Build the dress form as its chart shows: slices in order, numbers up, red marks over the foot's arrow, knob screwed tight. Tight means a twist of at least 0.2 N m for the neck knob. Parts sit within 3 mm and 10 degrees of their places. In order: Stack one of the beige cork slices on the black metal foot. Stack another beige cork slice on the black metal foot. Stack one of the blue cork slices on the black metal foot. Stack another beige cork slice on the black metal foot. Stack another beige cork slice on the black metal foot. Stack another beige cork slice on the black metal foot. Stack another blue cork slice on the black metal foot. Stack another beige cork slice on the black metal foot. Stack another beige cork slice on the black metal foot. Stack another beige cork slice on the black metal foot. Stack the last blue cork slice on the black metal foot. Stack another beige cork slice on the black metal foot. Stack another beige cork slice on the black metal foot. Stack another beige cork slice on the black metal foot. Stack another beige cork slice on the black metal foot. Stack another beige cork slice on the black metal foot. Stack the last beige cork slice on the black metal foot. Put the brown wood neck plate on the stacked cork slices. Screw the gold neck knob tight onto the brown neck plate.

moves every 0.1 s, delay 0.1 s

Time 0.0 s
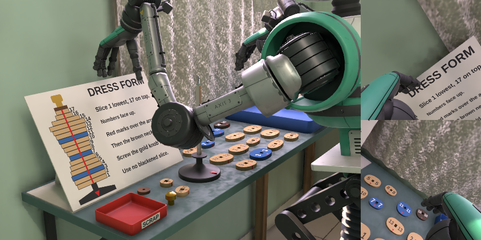C516 R558562612500600500422500563096t515488623i521606624m504606625r487607622l472604602e651548624 L461552548499600500577500437096t515512623i521394624m504394625r487393622l472396602e497572485

hold
R501496500 L500496500
R501488499e498497498 L501488499e502489499
R501479499501500501500e497491496 L501478499e505478498
R501472499e496485495 L502470499501500501500e506470497
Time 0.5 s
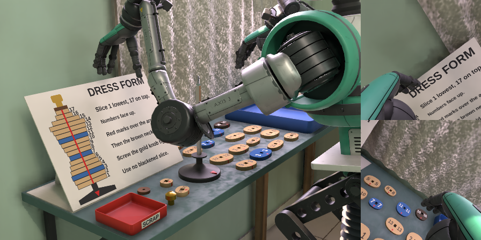C516 R558559612500600500422499563096t515488623i521606624m504606625r487607622l472604602e650548624 L461549548500600500577500437096t515512623i521394624m504394625r487393622l472396602e497570485

R501472499e495485496 L502471499e506471498
R500474499e494484496 L501475499e505473498
R499478500e496484496 L499478500e506475498
R499481501499500499500e497485495 L498482501e506477498
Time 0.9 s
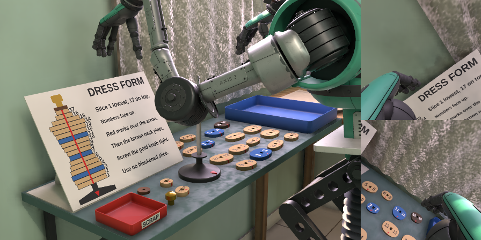C516 R558547612499600501422498563096t515488623i521606624m504606625r487607622l472604602e648542623 L462538548499600500577501437096t515512623i521394624m504394625r487393622l472396602e499558484

R499485501e500487494 L499486501e507479497
Re500493495 L500494501499500499500e506488497
hold
R500502500
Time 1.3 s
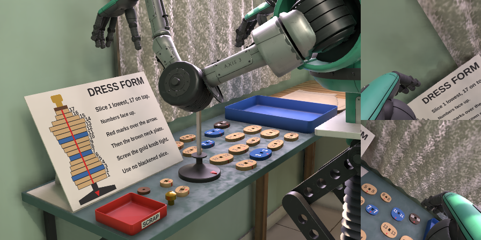C516 R558543612500600500422500563096t515488623i521606624m504606625r487607622l472604602e648536621 L461533548500600500577500437096t515512623i521394624m504394625r487393622l472396602e502550483

hold
L499498500
hold
hold
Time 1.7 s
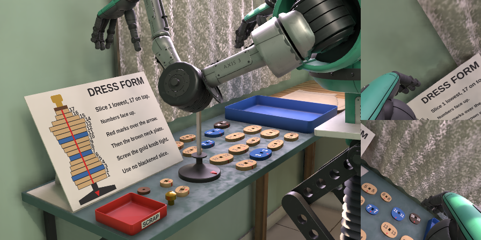C516 R558543612500600500422500563096t515488623i521606624m504606625r487607622l472604602e648537620 L461534548500600499577500437096t515512623i521394624m504394625r487393622l472396602e502551483

Ri498500500m500488501r500494501l500499500
Ri496500500m500457488r500467498l502482507
Ri495500500m502442464r502438474l505451500
Rm502457455r502445453l507438474
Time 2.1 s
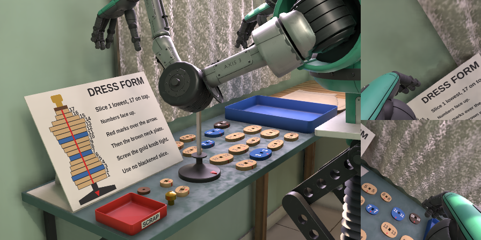C516 R558543612500600500422500563087t515488623i518605624m504575620r487584622l473593607e648537620 L461534548500600500577500437096t515512623i521394624m504394625r487393622l472396602e502550483

Ri498500500m502481466r503470452l505457455
Rl503485459
Rm500498493l500499480
Rm500499495l501500494
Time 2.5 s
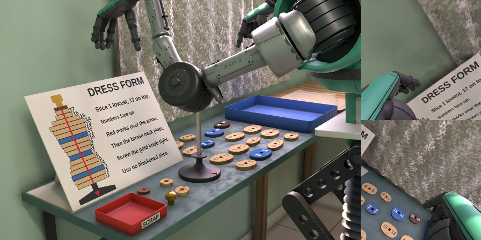C516 R558543612500600501422499563072t515488623i516605624m506544579r490540571l479539563e648537621 L461534548500600500577500437096t515512623i521394624m504394625r487393622l472396602e502550483

R497501496t500505501i500495501r500501496l500500498 L503500495501500500500
R490503488499500501500t500510501i500490501 L507500485501500499500
R484512479497500502500t500512501i500488501 L513501472502500496500e498507474
R480527475495500504500t500513500i500487500 L519503460503500494500e496506456
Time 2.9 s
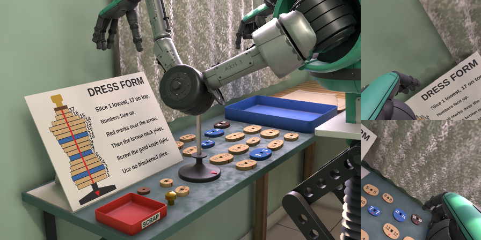C516 R556544609499600499422499563060t515495624i516597625m506543574r490540567l478539560e645538621 L463534545501600501577500437096t515512623i521394624m504394625r487393622l472396602e502552482

R481542476494501505500t500503501i500496501 L522506451505499492500e498507441
R486552481493501506500t500514500i500485500m500500498r500500498l501501498 L525511448506499491500e505508432
R492557488493501506500t500505500i500497500m501500500r501500500l501500500 L525518449506500490500e514509426
R495559492492500507500t500510500i500491500m500500499r500500499l501500499 L523528453507500491500e525510422
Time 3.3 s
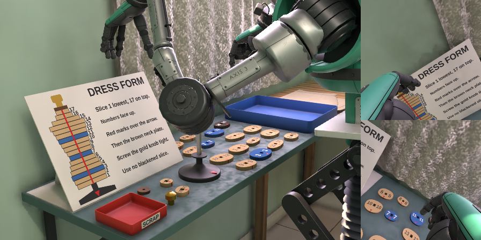C516 R548561601492599491423500563041t515508625i515583626m506543573r490540565l479539559e644546618 L472538526511599508578497437096t515512623i521394624m504394625r487393622l472396602e502555461

R496560494492500507500t500498500i500504500m500500501r500500501l500500501 L520537459507500492500e537512426
R497560495492501507500 L517544467508500493500e547522444
R497559496492501507500 L514548472508500494500
R498560497492501507500 L512553476508499496500
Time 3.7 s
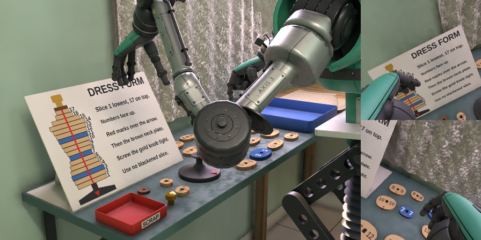C516 R546585598484597480423500564040t515509625i515585626m506543574r490540566l479539560e654551613 L480553511520596519577496437096t515512623i521394624m504394625r487393622l472396602e516561433

R498560498493501506500 L510554478507499497500
R499558498494501505500 L509553480506499498500
R499552497496501504500 L507549483505500499500
R499542498 L505539487503500500500
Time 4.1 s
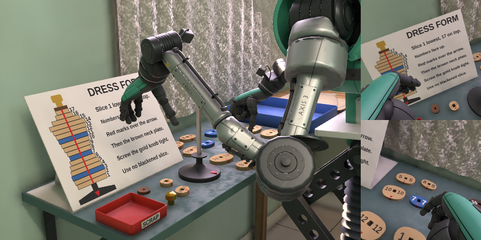C516 R545608596477593471423501564041t515508625i515586626m506543574r490540566l479539560e659557607 L484574503524593529578500438096t515512623i521394624m504394625r487393622l472396602e541575427

R499529499499500502500 L503527493
R500514501500500501500 L501513497
hold
R500499501
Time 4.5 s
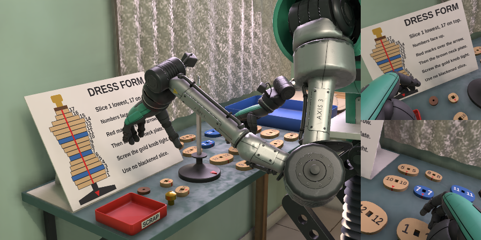C516 R545618596475592470423500564041t515508625i515586626m506543574r490540566l479539560e660562603 L484583501524592531578501437096t515512623i521394624m504394625r487393622l472396602e553578426

hold
hold
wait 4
R500507500t500503500i500497500 L500499500
R499514500i500496500
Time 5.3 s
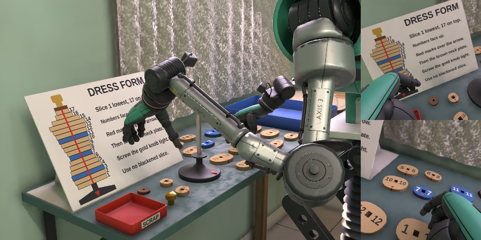C516 R544619596475592470424500564041t515508625i515585626m506543574r490540566l479539560e660562603 L485583501524592531578501437096t515512623i521394624m504394625r487393622l472396602e553577426

R500514500i500496500
R500508500t500503500i500496500
Ri500496500
R500502500i500495500
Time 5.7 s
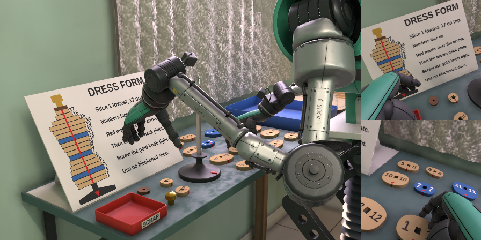C516 R544622596475592470424500564036t515511625i516580626m506543574r490540566l479539560e659563602 L485583501524592531578501437096t515512623i521394624m504394625r487393622l472396602e552577426

Rt500503500i500495500
R500500500t500504500i500495500 L500500501
R500491499i499495500
R499480498t500500499i500498500
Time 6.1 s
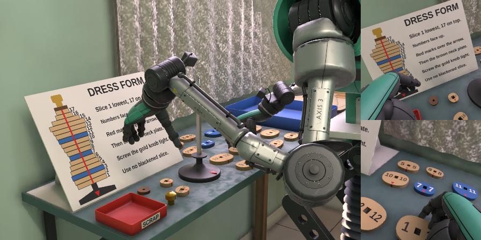C516 R544622596475592470424500564033t515512625i515576626m506543574r490540566l479539560e659563602 L485583501524592531578501437096t515512623i521394624m504394625r487393622l472396602e552577426

R496465496499500500500t500505499i500494499m500500499r500500499l500500499e498488511
R494455492498500499500t500510499i501490498m500500497r500500497l500500497
R491447488497499498500t500512499i501489498l501500497
R488444485496499498500m500500497r500500497
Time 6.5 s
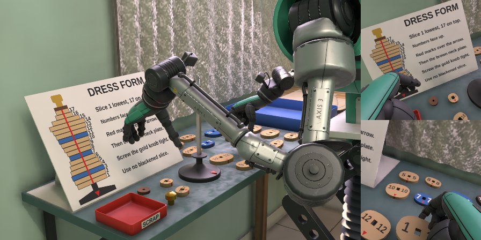C516 R543608594475592469424501565032t515512624i515575625m506543572r490540564l478539558e659560605 L485583501524592531578501437096t515512623i521394624m504394625r487393622l472396602e552577426

R486443482495499498500t501514499i501488498m500500497r500500497l501501498
R485444480496499498500m500500497l501501498
R485445478m500500497r500500497l500500498
R484445477500499500500t501513499m500500497r500500497l500500498
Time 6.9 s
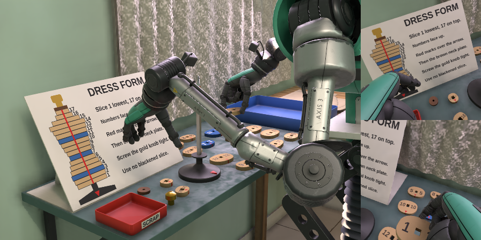C516 R537586586478591464423507564031t515513624i515575625m506543568r490540561l479540555e650559609 L485583501524592531578501437096t515512623i521394624m504394625r487393622l472396602e552577426

R483445476502499501500
R483446475503499501500m500500497r500501497l500501498e449496505
R482448473504499502500e445491503
R481450472504499502500
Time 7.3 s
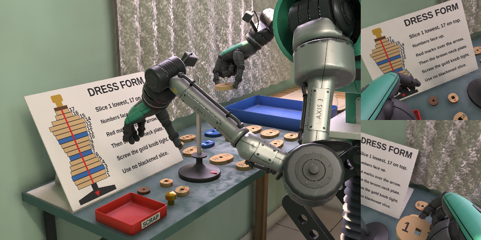C516 R531564577477591466422504563031t515513624i515575625m506544565r490541558l478541553e632560611 L485583501524592531578501437096t515512623i521394624m504394625r487393622l472396602e552577426

R478457469503499501500m500501498r500501499l500501499
R477467467502500501500
R478483469
R483497475m500501500r499501499l500500499
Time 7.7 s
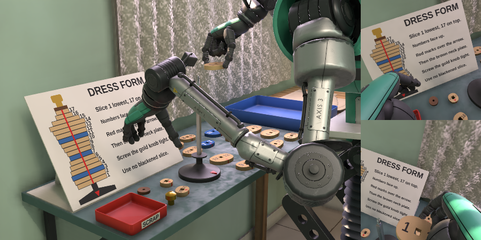C516 R522549564475592470422500563032t515513624i515575625m506544563r490542557l478542551e609555609 L485583501524592531578501437096t515512623i521394624m504394625r487393622l472396602e552577426

R491502486
hold
hold
hold
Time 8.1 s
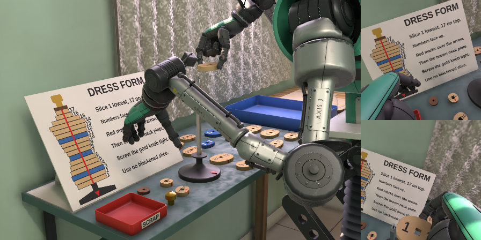C516 R519549559475592470422500563032t515513624i515575625m506545563r490542556l478542551e601555605 L485583501524592531578501437096t515512623i521394624m504394625r487393622l472396602e552577426

R500500500
R493501493500499500500
R481501479500498500500
R475502473500498500500
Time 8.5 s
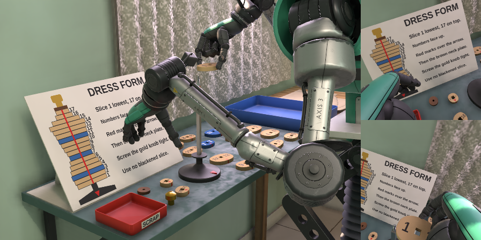C516 R516549556476592469421500562032t515513624i515575625m506545563r490542556l478542551e598554603 L485583501524592531578501437096t515512623i521394624m504394625r487393622l472396602e552577426

R480502478
R489503488
R497504496
R500507499
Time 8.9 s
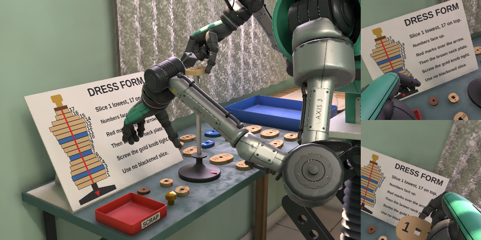C516 R510550550476592469421500561032t515513624i515575625m506545563r490542556l478542551e593554599 L484583501524592531578501437096t515512623i521394624m504394625r487393622l472396602e552577426

R501510501
R500514500
R500517500e508505503
R500519500
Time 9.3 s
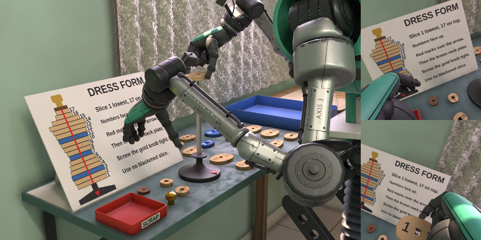C516 R510555550476592469421500561032t515513624i515575625m506545563r490542556l478542551e594556599 L485583501524592531578501437096t515512623i521394624m504394625r487393622l472396602e552577426

R501519500
R501527500
R500541500t500513499r500501500
R500552500
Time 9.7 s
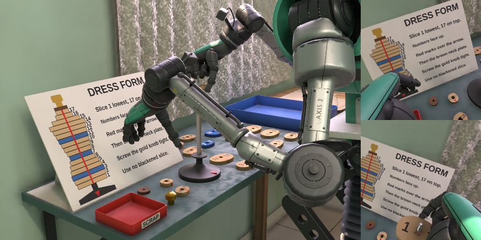C516 R510564550476592469421500561032t515513625i515575625m506545563r490543556l478542551e598559600 L485583501524592531578501437096t515512623i521394624m504394625r487393622l472396602e552577426

R501556500
R501556500e522515498
R501556499e520513497
R501556500e518513495
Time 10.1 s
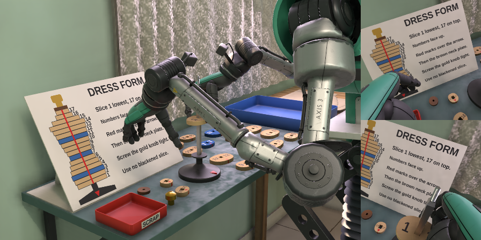C516 R510587550476592469421500561032t515513625i515575625m506545563r490543556l478542551e607566599 L485583501524592531578501437096t515512623i521394624m504394625r487393622l472396602e552577426

R501556500e516514493
R501545500
R500526500
R500509500
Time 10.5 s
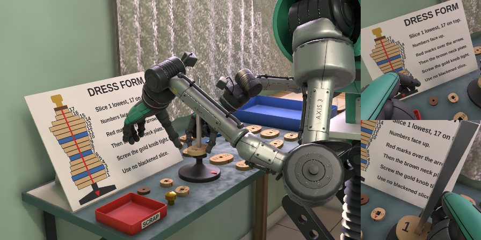C516 R510607550476592469421500561032t515513625i515575625m506545563r490543556l478542551e613571596 L485583501524592531578501437096t515512623i521394624m504394625r487393622l472396602e552578426

R500502500
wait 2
R500501500t500506499i501493499
Rt500501500i500500501
Rt500499500i500501500
R501499500t500499500i500502500
R503494503t500498500i500502499
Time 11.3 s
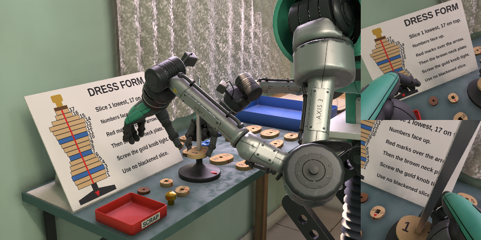C516 R510608550476592469421500561034t515512625i515577626m506545563r490543556l478542551e613572596 L485583501524592531578501437096t515512623i521394624m504394625r487393622l472396602e552578426

R506488508t500497500i500502500
R512484518t500492500i500510500m500499504r500498503l501499503
R517484528t500494500m500500506r500499503l500499503
R523489538499499499500t500497500m500500506r500498506l501498506e530483525
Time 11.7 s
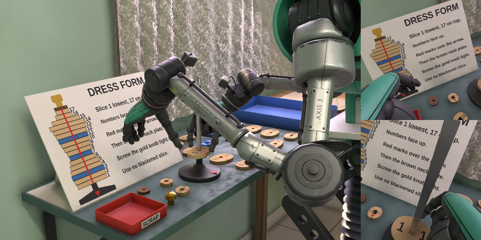C516 R512604553476592469421500561040t515508625i515581626m506545564r490543557l478541551e616570598 L484583501524592531578501437096t515512623i521394624m504394625r487393622l472396602e552578426

R526494545498499498500m500500506l500499503e536479527
R527498550497499496500t500501500m500499505e538476526
R527501551496500495500m500499504r500500502l500500502e537475522
R526503552496500494500r500500502
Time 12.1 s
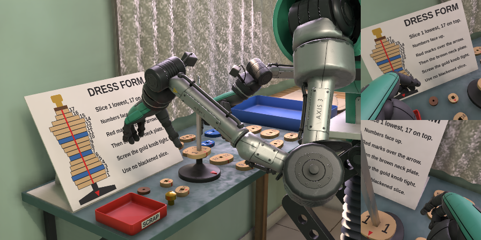C516 R522601570479592467421503561046t515505625i515588626m506544572r490541562l478540556e630563608 L485583501524592531578501437096t515512623i521394624m504394625r487393622l472396602e552577426

R525504551495499494500r500500502
R525505551496499494500r500500502l501500502
R525505552497499495500
R526506551499499496500
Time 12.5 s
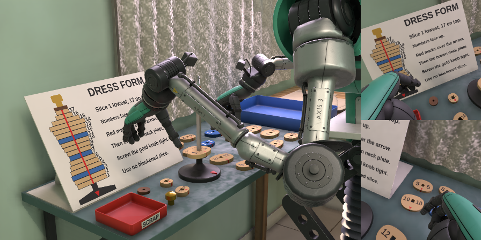C516 R533603590486591461421513560045t515506625i515588626m506544574r490541565l478539558e643553615 L485583501524592531578501437096t515512623i521394624m504394625r487393622l472396602e552577426

R526506550501499497500
R526507549503499498500r500499501
R526507550505499500500
R526508550506499501500
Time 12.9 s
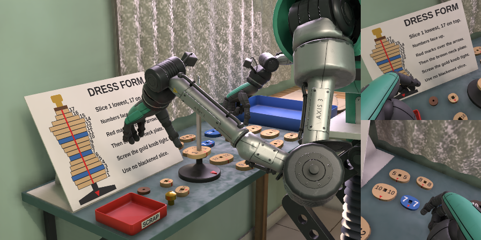C516 R544605610490592462421516559045t515506625i515588626m506544574r490541566l479539559e652545617 L485583501524592531578501437096t515512623i521394624m504394625r487393622l472396602e552577426

R526508549508499502500
R526509548508500503500
R526511547508500503500
R525515545507500503500
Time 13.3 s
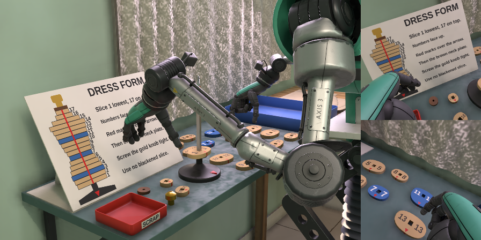C516 R554608630488595471420508559045t515506625i515588626m506544574r490540566l479539559e660539616 L485583501524592531578501437096t515512623i521394624m504394625r487393622l472396602e552577426

R522518541506499503500
R516521530504500502500e500499500
R510520518
R504512507501500500500
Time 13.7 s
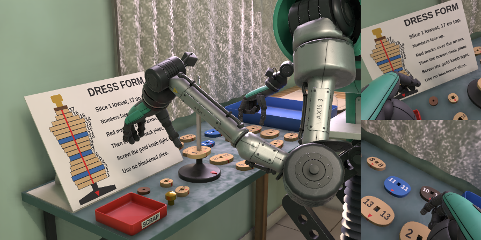C516 R563615647485596478419500559045t515506625i515588626m506544574r490540566l479539559e663537616 L485583501524592531578501437096t515512623i521394624m504394625r487393622l472396602e552577426

hold
hold
hold
hold
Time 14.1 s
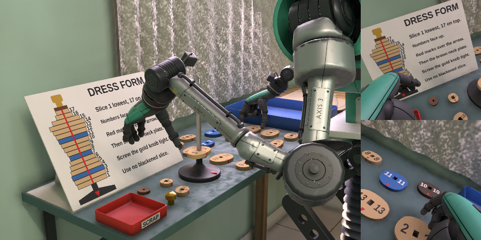C516 R564618649485597479419500559045t515506625i515588626m506544574r490540566l479539559e662538616 L485583501524592531578501437096t515512623i521394624m504394625r487393622l472396602e553577426

R500506500t500504500i500496500
R500511500
R500511499i500496500
R500506499t500503500i500496500
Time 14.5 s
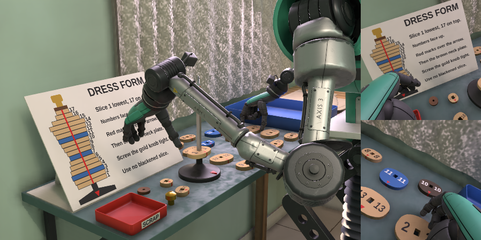C516 R564621649485597479419500559040t515509625i515584626m506544574r490540566l479539559e661539616 L485583501524592531578501437096t515512623i521394624m504394625r487393622l472396602e553577426

R500503499t500503500i500496500
R500502500t500503500i500495500
R500501500t500503500
R500499500t500503500i500495500
R500491498t500499500i500499500
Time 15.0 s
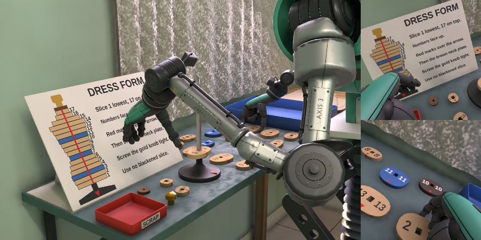C516 R563622649484597479419500559036t515511625i515581626m506544574r490540566l479539559e661540616 L485583501524592531578501437096t515512623i521394624m504394625r487393622l472396602e553577426

R498481495t501503500i501496500r500500499
R493469487t501509499i501492499m500500497r500500497l500500498
R488462478t501512499i501489499
R483459469502500501500m500500497r500500497l501500497
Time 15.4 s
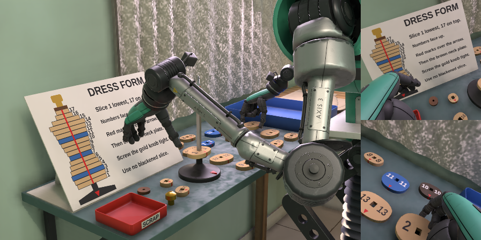C516 R562613645485597479419500559034t515512624i515579626m506544572r490540565l479539558e663535616 L485583501524592531578501437096t515512623i521394624m504394625r487393622l472396602e553577426

R481460463505500502500t500513499i501488499m500500497r500500497
R479462458506500503500i501488498m500500497r500500497l501501498
R479464456506501503500m500500497r500500497l500500498
R477465455506501504500m500500497r500500497l500500498
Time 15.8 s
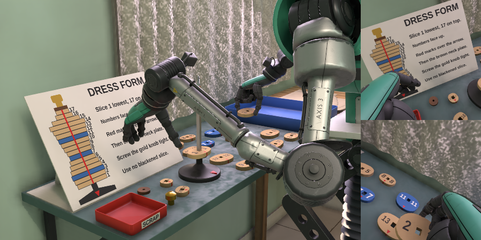C516 R554598631482597486419494559033t515513625i515579625m506544568r490540561l479540555e665533616 L485583501524592531578501437096t515512623i521394624m504394625r487393622l472396602e552577426

R477466455505500503500
R477466455504500503500m500500497r500501497l500501498
R477467455503500502500
R477467456e467519505
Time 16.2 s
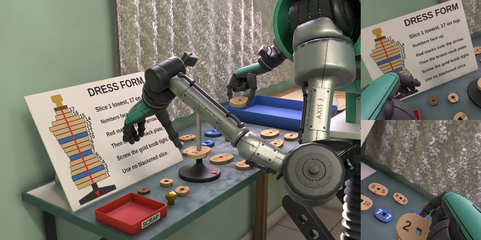C516 R546586615478597492420487559033t515513625i515579625m506544566r490540559l479540553e661536617 L485583501524592531578501437096t515512623i521394624m504394625r487393622l472396602e552577426

R477466456500500499500m500501498r500501499l500501498e459518506
R477465457498500498500
R476465457496501498500
R476466457495501498500t501513499r500501499
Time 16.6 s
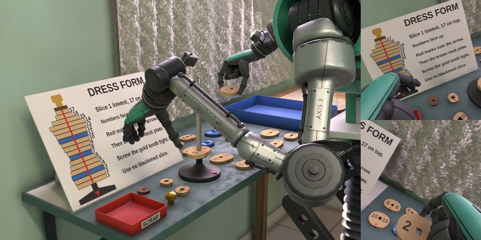C516 R537573597478597493421486559034t515513625i515579625m506545563r490541557l478541551e645544619 L485583501524592531578501437096t515512623i521394624m504394625r487393622l472396602e552577426

R477466457494500497500
R477466457494500497500e438499493
R476467457494500497500r499501499e438494490
R474470455495500497500e438491485
